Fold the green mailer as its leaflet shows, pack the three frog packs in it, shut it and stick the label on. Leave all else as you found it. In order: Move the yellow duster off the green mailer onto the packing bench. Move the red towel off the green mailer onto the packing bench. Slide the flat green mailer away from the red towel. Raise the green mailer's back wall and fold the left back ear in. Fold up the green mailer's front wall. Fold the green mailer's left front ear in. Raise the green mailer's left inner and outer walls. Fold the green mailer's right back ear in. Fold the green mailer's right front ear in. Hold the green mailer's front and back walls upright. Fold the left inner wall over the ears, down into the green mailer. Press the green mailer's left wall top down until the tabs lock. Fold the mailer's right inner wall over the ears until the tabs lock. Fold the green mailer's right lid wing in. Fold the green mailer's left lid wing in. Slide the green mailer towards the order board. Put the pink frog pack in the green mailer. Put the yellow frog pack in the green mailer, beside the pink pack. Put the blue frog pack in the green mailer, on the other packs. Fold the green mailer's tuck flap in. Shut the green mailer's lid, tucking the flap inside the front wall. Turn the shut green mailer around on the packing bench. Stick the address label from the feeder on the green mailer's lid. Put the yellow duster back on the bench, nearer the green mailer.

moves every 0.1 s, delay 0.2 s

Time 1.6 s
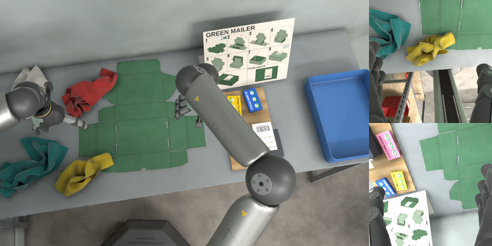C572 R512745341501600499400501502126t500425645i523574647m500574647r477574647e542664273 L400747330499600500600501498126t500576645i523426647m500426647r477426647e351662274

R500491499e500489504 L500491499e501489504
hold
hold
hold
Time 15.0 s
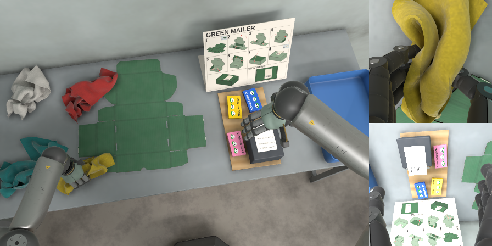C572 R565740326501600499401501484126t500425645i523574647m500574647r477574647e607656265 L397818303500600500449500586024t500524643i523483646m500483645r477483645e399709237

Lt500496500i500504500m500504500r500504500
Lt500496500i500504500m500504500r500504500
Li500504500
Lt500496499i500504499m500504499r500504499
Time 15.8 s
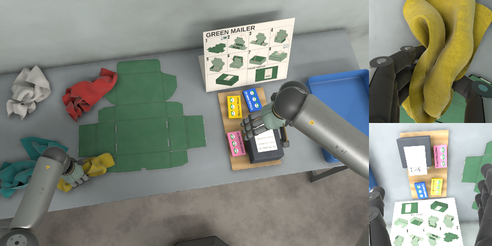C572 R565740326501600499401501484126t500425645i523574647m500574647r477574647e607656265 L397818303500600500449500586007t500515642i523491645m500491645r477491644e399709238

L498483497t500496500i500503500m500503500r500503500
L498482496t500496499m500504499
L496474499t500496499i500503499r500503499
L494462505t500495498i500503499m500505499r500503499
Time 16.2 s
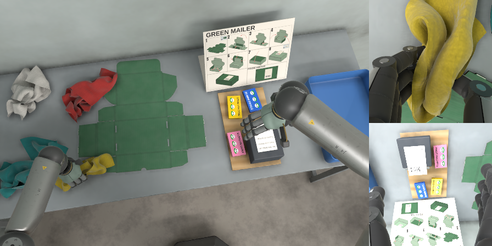C572 R565740326501600499401501484126t500425645i523574647m500574647r477574647e607656265 L396814302500600500449500586004t500514642i523493645m500492645r477493645e398707236

L492451510
L491447512r500503499
L491451513
L490462515
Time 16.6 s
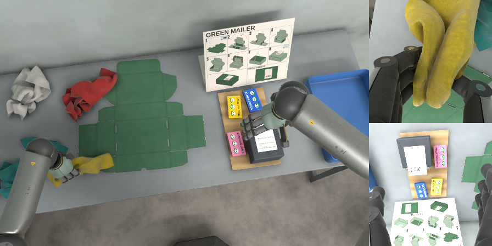C572 R565740326501600499401501484126t500425645i523574647m500574647r477574647e607656265 L393796305500600500449500586003t500513643i523494645m500493646r477494645e397700235

L490472516
L489473517
L492478514
L497488506
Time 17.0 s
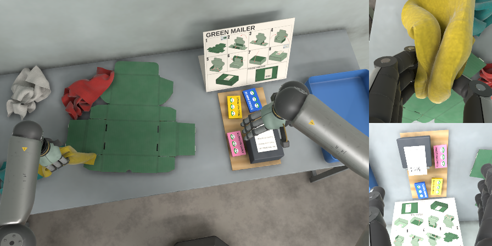C572 R565740326501600499401501484126t500425645i523574647m500574647r477574647e607656265 L388781312500600500449500586003t500513643i523494645m500493646r477495645e403694240

hold
hold
hold
hold
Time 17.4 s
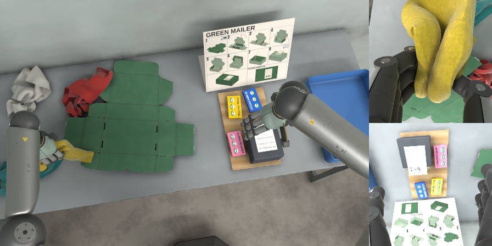C572 R565740326501600499401501484126t500425645i523574647m500574647r477574647e608656265 L386776315500600500449500586003t500513643i523494645m500493646r477495645e409693245

hold
L502500498
hold
hold
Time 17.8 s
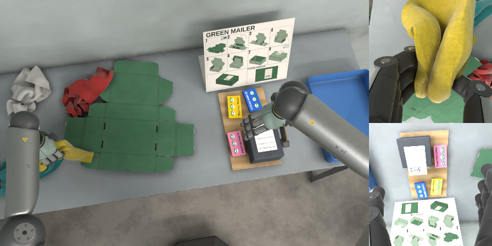C572 R565740326501600499401501484126t500425645i523574647m500574647r477574647e607656265 L386777315500600500449500586003t500513643i523494645m500493646r477495645e409693245

hold
hold
R484508499502493499500t500503500i500497500m500497500r500497500 L505500496t500494498i500503499m500505498r500503499
R466518499505485497500t500506500i500494500m500494500r500494500 L509500494t500493498i500504499
R458522498506483496500t500509500i500491500m500491500r500491500 L509501493r500504499
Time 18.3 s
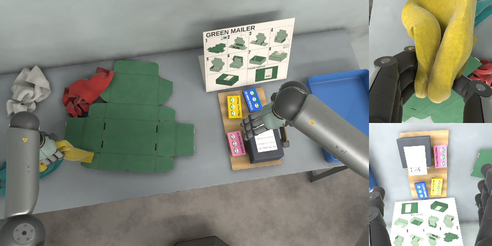C572 R564740326501600500402501483126t500425645i523574647m500573647r477573647e607656265 L386777315500600500449500586003t500513643i523494645m500493646r477495645e409693245

R458521498506483496500t500510500i500490500m500490500r500490500 L508501492t500492497m500506498e496496495
R458521498506482496500t500509500i500490500m500490500r500490500 L509500493i500504499
R460521499506483497500t500508499i500490499m500490499r500490499 L510499493r500504498
R461521499505483497500t500506499i500489499m500489499r500489499e465507508 L511500493
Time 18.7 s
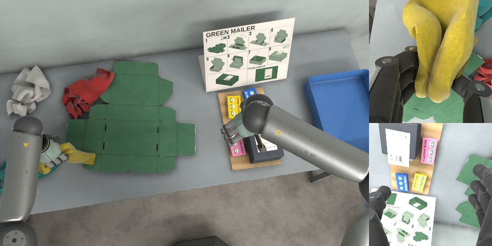C572 R548748326506600507408508461112t500434646i523564647m500564647r477564647e597658269 L389778313500600500449500586003t500513643i523495645m500493646r477495645e405691242

R460521498505483497500t500506500i500491500m500491500r500491500e463507506 L510501493m500507498
R459521498506482497500t500507500i500496500m500496500r500496500e463509506 L509501493
R459521499506482497500t500508500i500497500m500497500r500497500e463511505 L509500494
R461520499506483497500t500499500 L510500494t500491497r500504499
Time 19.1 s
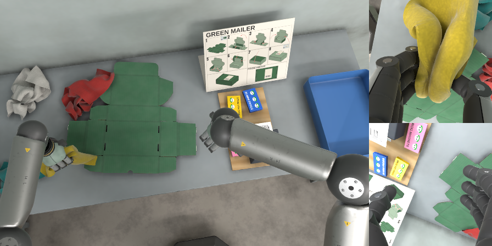C572 R528759326508598518424518437090t500443645i523550646m500550646r477550646e583660272 L394779310500600500449500586003t500513643i523495645m500493646r477495645e403691239

R462522498506483497500t500503500i500495500m500495500r500495500 L511500493
R461521499506483497500t500501499i500499500m500499500r500499500 L510500493
R461522499505483497500t500505499 L509501493i500505498m500507497r500505498
R462523499505483497500e466524503 L507505494
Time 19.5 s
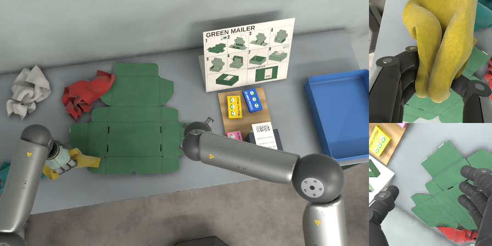C572 R510769326507596528444527422083t500446645i523547646m500547646r477547646e567665274 L397779308500600500449500586003t500514644i523496645m500493647r477495646e401690236

R463526499506483497500i500501500m500501500r500501500e471531505 L505509495
R464527499506484497500t500501500e473535505 L503512496t500490496
R464528499506484497500e474539504 L503512496
R464527499506484497500e476542503 L503511496
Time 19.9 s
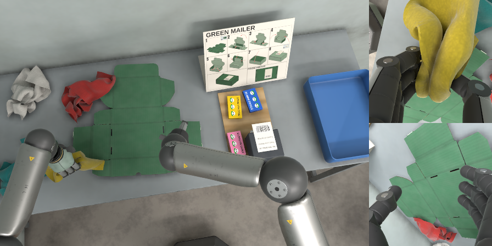C572 R495778326504593536465535413080t500450644i523547646m500547646r477547646e553675275 L399782306500600500449500586003t500514644i523496645m500493647r477495646e399691235

R464527499505484497500e477545501 L503511495
R464526499505484497500e477544497 L503510495
R464527499506484497500e476544493 L503511495
R464528499506484497500e475544489 L503511495
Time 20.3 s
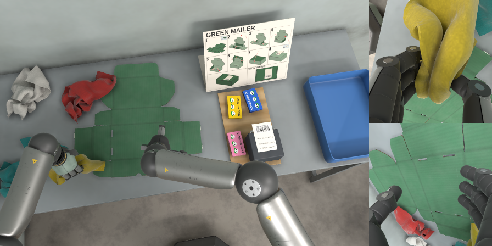C572 R476792327499590543491543410080t500450645i523547646m500547646r477547646e542692276 L400788305500600500449500586003t500514644i523496645m500493647r477495646e398694234

R467525499505485498500e478541487 L503510496e501504502
R480516499503490499500e486527491 L502506497e501504502
R495504500
hold
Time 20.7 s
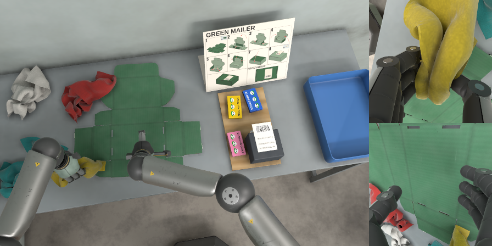C572 R460803326493587548513549414080t500450645i523548646m500548646r477547646e532710272 L401793303500600500449500586003t500513644i523496645m500493647r477495646e397696234

hold
hold
hold
R502499498
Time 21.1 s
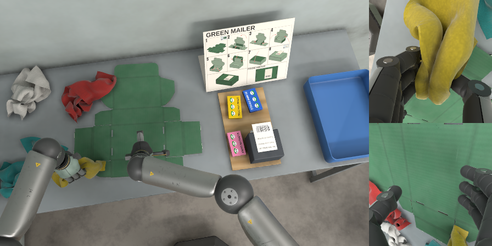C572 R460804327492587549515550414080t500450645i523548646m500548646r477547646e531712271 L401793303500600500449500586003t500513644i523496645m500493647r477495646e397696233

L501499500
L501498500
R502498499
hold
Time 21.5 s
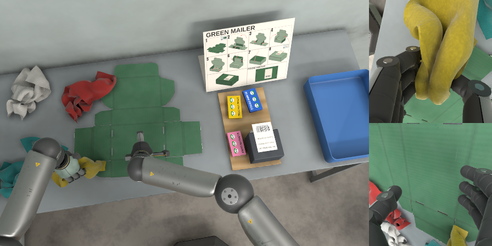C572 R460804327492587549515550414080t500450645i523548646m500548646r477547646e532711271 L401793303500600500449500586003t500513644i523496645m500493647r477495646e397696234

hold
hold
R502516498e497519497
R502531497e496534495 L500499499t500483492i500508497m500511495r500509496
R503529497e497529495 L495501499t500475486i500513494m500516492r500514493
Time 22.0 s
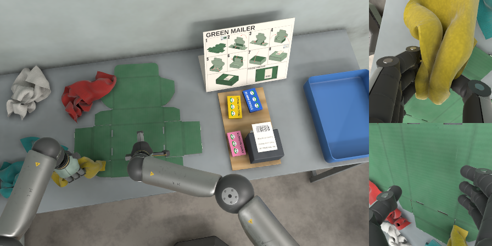C572 R460804327492587549514550414080t500450645i523548646m500548646r477547646e532711272 L401793304500600500449500586003t500513644i523496645m500493647r477495646e397696234

R502516499e498518496 L490502498t500475486m500517492
R502510499 L487503497t500475486i500513494
R502509498 L487503497
L492501498
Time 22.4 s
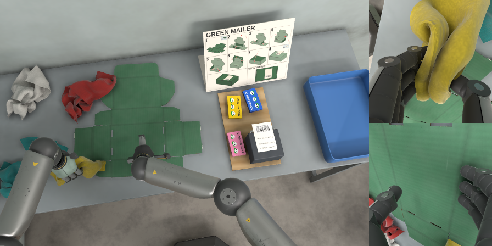C572 R460815326492587549515550414080t500450645i523548646m500548646r477547646e532722270 L397794303500600500449500586002t500513643i523497645m500493647r477496645e397697234

Ri500503501
R501504500m500503501r500503501
Ri500504501m500504501
Ri500505501r500504501 L501499500
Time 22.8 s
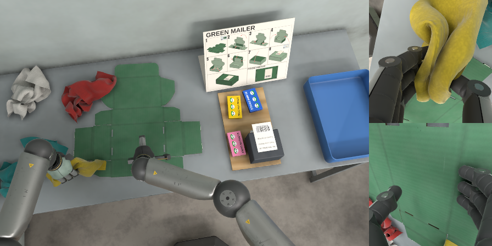C572 R460816326492587548514549414078t500450645i523545646m500545646r477546646e531723270 L394795303500600500449500586002t500513643i523498645m500493647r477496645e397698233

Rm500505500
Ri500506500r500505500
Ri500506500m500506500
Ri500507500r500505500 L502499500
Rm500506500r500505500
Ri500507500m500506500r500505500 L501499500
Rm500507500r500506500
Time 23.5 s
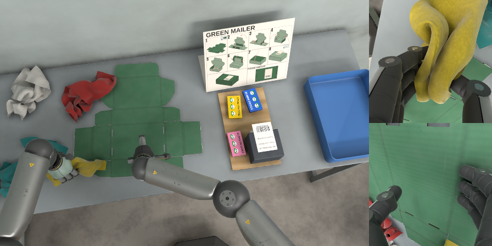C572 R460816326492587548515549414079t500450645i523546647m500546647r477547647e531723270 L394795303500600500449500586002t500513643i523498645m500493647r477496645e397698234

Ri500508500
hold
Rm500507500r500506500
Ri500508500
R505505499m500507500 L497499499
R510505499i500508500r500506500 L490499499
R515505500m500507500 L486500498
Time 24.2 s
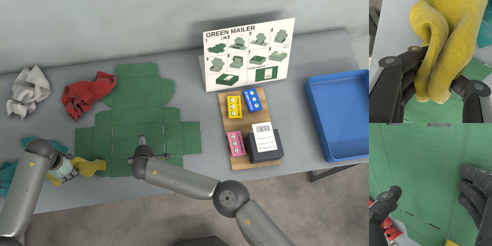C572 R460815326492587548514549414080t500450645i523547646m500547647r477547647e531723270 L394795303500600500449500586002t500513643i523498645m500493647r477496645e397698234

R517505501i500508500m500507500 L486500498
R518506501i500508500 L486499498
R518506501 L486499498
R518506501 L486500498
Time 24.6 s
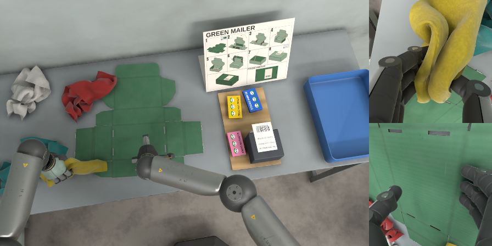C572 R465815326491587548514549414081t500450645i523548647m500549647r477549647e536722273 L388795303500600500449500586002t500513643i523498645m500493647r477496645e397698233

R517506502r500503500 L485500498
R514506502 L489500498
R510506501m500505500r500502500
hold
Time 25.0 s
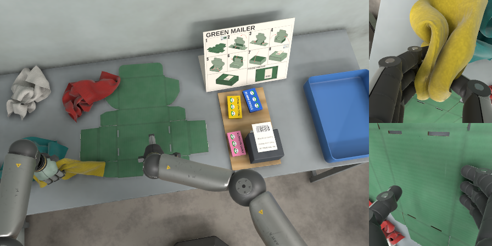C572 R470815327491587548514549414081t500450645i523548647m500549647r477550646e542721277 L381796302500600500449500586002t500513643i523498645m500493647r477496646e397699234

Ri500507500r500501500
Rm500504500
hold
Rr500500501
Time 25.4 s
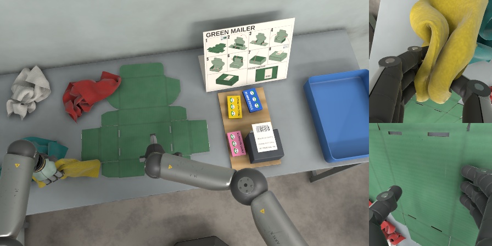C572 R471815327491587548514549414081t500450645i523548647m500549647r477550646e543720278 L381796302500600500449500586002t500513643i523498645m500493647r477496645e396699233

hold
Rm500503500r500499500
Ri500507500
hold
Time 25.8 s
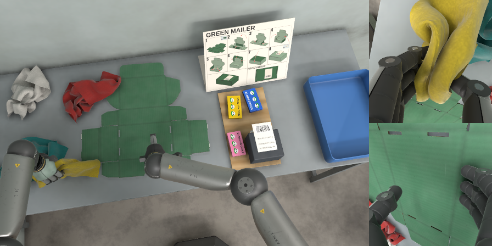C572 R471815327491587548514549414081t500450645i523548647m500549647r477550647e543720277 L381796302500600500449500586002t500513643i523498645m500493647r477496645e396699233

Rr500499500 L499496498
L493488496
L487481494
Rm500503500 L485478493
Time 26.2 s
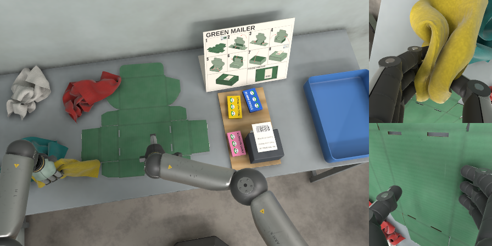C572 R471815327491587548514549414081t500450645i523548647m500549646r477549647e543721277 L380795301500600500449500586002t500513643i523498645m500493647r477496645e396699233

L488475496500501500500
L494467505500505500500
L500459512500508501500
L503456515500509501500
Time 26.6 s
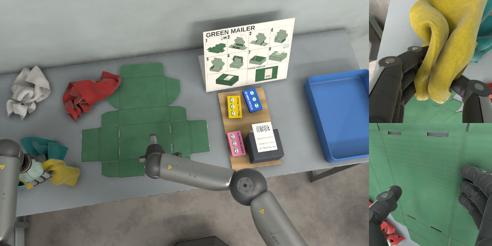C572 R471815327492587548514549414081t500450645i523548647m500548646r477548647e543721277 L373785300500600500450500587002t500513643i523498645m500493647r477496645e395695231

L507460516499510500500
Ri500508500 L514467521499510500500
Rm500503501 L521474525500509500500
L524478526500509500500e538494530
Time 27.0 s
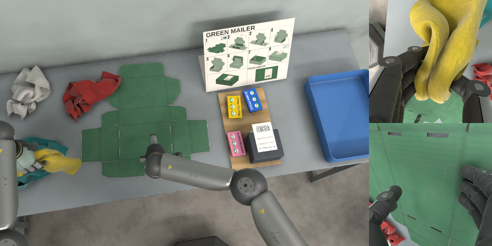C572 R471815327492587548514549414081t500450645i523548647m500548646r477548647e543721277 L374769306500600500461500592002t500513643i523498645m500493647r477496645e403688238

L521481522500508500500
R504505500502500500500 L512488511500505501500
Rm500502500
L500500497
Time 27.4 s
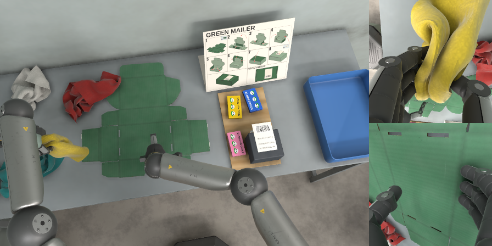C572 R471815327492587548514549414081t500450645i523548647m500548647r477548647e543720277 L383759317500600500474500596002t500513643i523498645m500493647r477496645e418685250

hold
hold
hold
Ri500509500m500502501 L504500498
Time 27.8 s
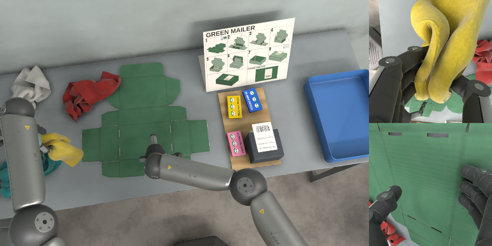C572 R471815327492587548514549414081t500450645i523548647m500548646r477548647e543720277 L383758317500600500475500597002t500513643i523498645m500493647r477496645e419685251

L504500497
hold
hold
R503506500
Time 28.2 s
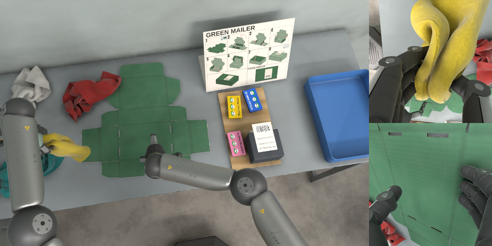C572 R471815327492587548514549414081t500450645i523548647m500548647r477548647e543720277 L384758317500600500475500597002t500513643i523498645m500493647r477496645e418684250

hold
hold
hold
hold
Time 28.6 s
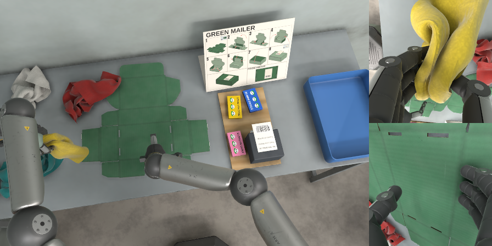C572 R471815327492587548514549414081t500450645i523548647m500548647r477548647e543721277 L384758317500600500475500597002t500513643i523498645m500493647r477496645e418684250

hold
hold
hold
Ri500510499
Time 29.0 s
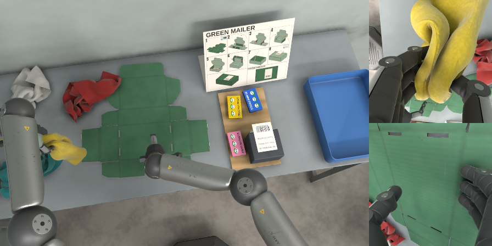C572 R471815327492587548514549414081t500450645i523548647m500548647r477548647e543721277 L384758317500600500475500597002t500513643i523498645m500493647r477496645e418684250

hold
hold
Rm500502500
hold
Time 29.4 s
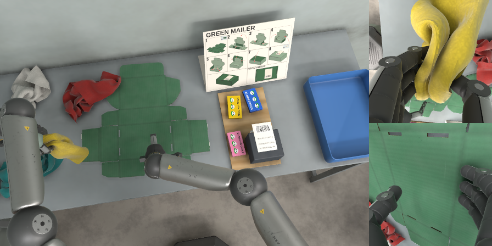C572 R471815327492587548514549414081t500450645i523548647m500548647r477548647e543721277 L384758317500600500475500597002t500513643i523498645m500493647r477496645e418684250

hold
hold
hold
hold
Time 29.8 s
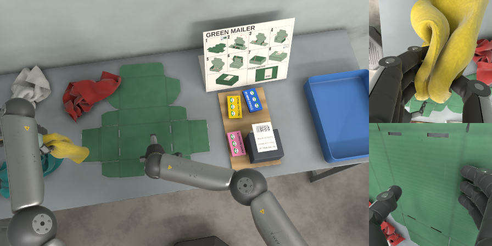C572 R471815327492587548514549414081t500450645i523548646m500548646r477548647e543721277 L384758317500600500475500597002t500513643i523498645m500493647r477496645e418684250

Ri500510500m500502501
hold
R503494500
R503474500
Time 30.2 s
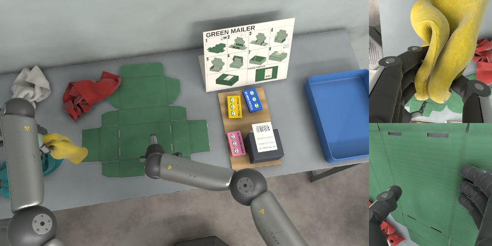C572 R471815327492587548514549414081t500450645i523548646m500548646r477548647e543721277 L384758317500600500475500597002t500513643i523498645m500493647r477496645e418684250

R502466500i500503500m500499500
R502479499i500494500
R502494498i500492500
hold
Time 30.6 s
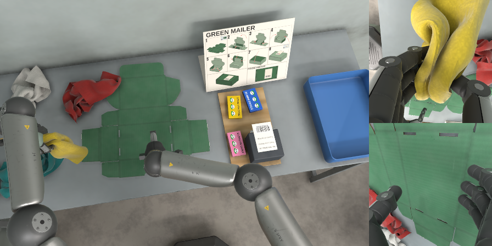C572 R472807328492587549514550414082t500450645i523557646m500550647r477548647e545715279 L384759318500600500475500597002t500513643i523498645m500493647r477496645e418684250

hold
Ri500498500
hold
B504505500
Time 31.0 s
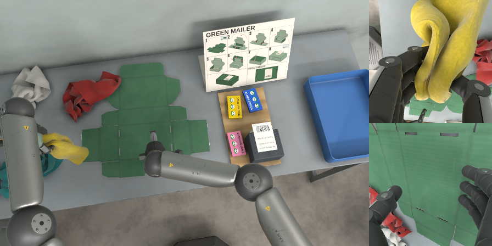C572 R472806328492587549514550415081t500450645i523549646m500549647r477548647e545715279 L383758318500600500475500597002t500513643i523498645m500493647r477496645e418684250

B511514500
B520526499
B528536499
B534543500
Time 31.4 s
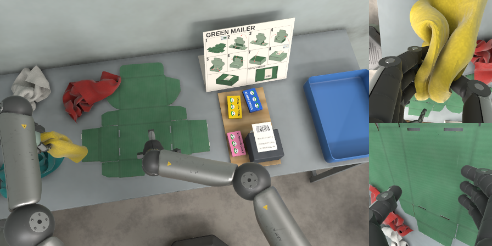C572 R468805329491586550514550415081t500450645i523548646m500549647r477548647e542715281 L381757319499600500475499597002t500513643i523498645m500493647r477496645e415684251

B537546500
B536545500
B533542500
B527534500
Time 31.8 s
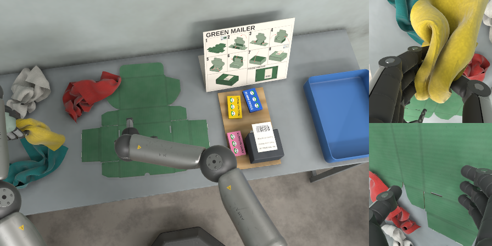C572 R446807342492587549514550414081t500450645i523548646m500549647r477548647e523715291 L358759332500600500475500597002t500513643i523498645m500493647r477496645e396684263

B520525499
B511514500
hold
hold
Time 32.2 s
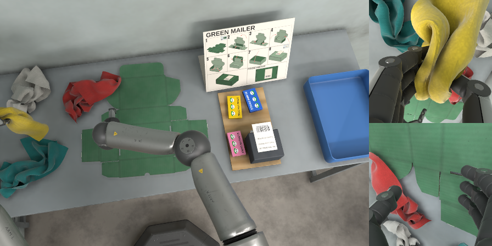C572 R431806350492587549514550414081t500450645i523548646m500549647r477548647e506714301 L343759341500600500475500597002t500513643i523498645m500493647r477496645e379683272

hold
L501501496
hold
hold
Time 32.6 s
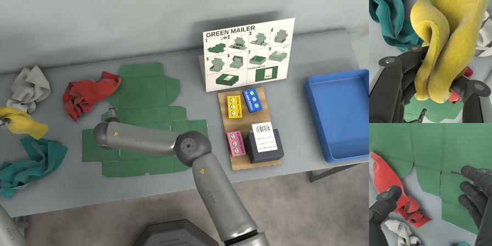C572 R432805350492586550514550415081t500450645i523548646m500549647r477548647e505714302 L344757340499600500475500597002t500513643i523498645m500493647r477496645e377683272

L502499498
hold
hold
hold
